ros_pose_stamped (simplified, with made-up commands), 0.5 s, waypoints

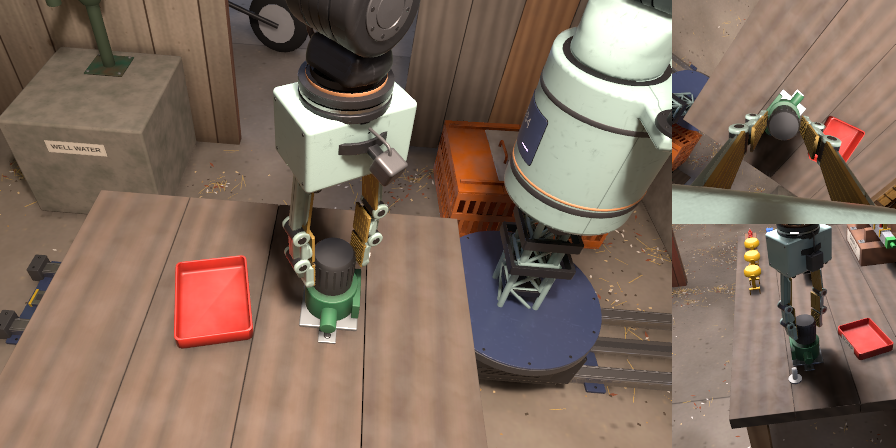R 528 512 103, 0 0 -100, 85 52 0, 66. Camera 521 946 620, 1 -69 -73, -100 -7 5
pose: {position: {x: 0.5277, y: 0.5125, z: 0.1029}, orientation: {x: -0.488, y: -0.873, z: 0.000, w: 0.001}}
gripper: {position: 0.0659}

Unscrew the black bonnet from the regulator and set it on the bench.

pose: {position: {x: 0.5272, y: 0.5125, z: 0.1031}, orientation: {x: -0.519, y: -0.855, z: 0.000, w: 0.001}}
gripper: {position: 0.0430}
